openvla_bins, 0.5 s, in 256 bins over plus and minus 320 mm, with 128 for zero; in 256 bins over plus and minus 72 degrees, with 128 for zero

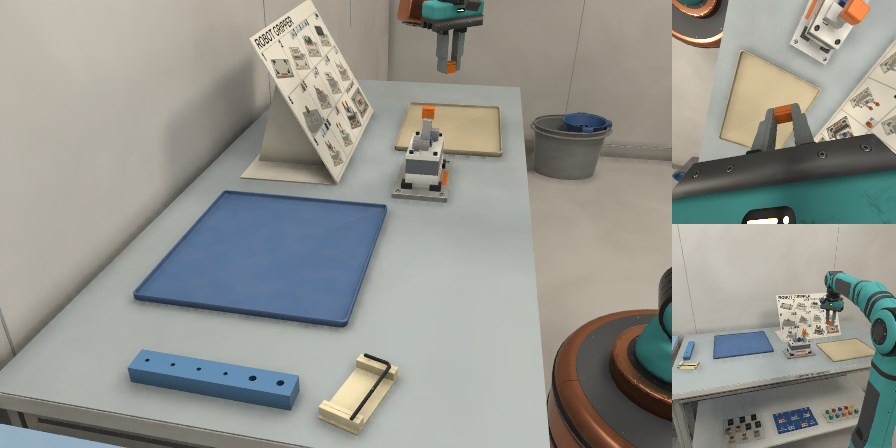R 221 -312 1208, 2 87 50, -89 24 -38, 21. Camera 495, -2 -87 -48

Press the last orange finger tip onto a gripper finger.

111 150 84 129 170 152 1
